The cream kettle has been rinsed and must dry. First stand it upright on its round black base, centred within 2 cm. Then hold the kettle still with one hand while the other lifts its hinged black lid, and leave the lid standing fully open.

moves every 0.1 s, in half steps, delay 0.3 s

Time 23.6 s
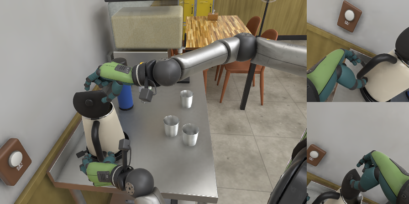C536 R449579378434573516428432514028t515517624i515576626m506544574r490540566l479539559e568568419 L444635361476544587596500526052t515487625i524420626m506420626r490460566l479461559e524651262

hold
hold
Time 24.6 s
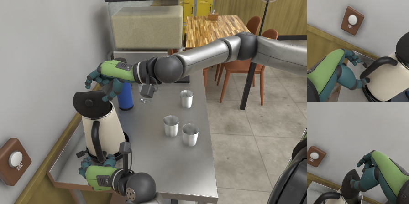C536 R450578378434574515428433515028t515517624i515576626m506544574r490540566l479539559e568567419 L445633357476544587596501526052t515487625i524420626m506420626r490460566l479461560e524650259

done
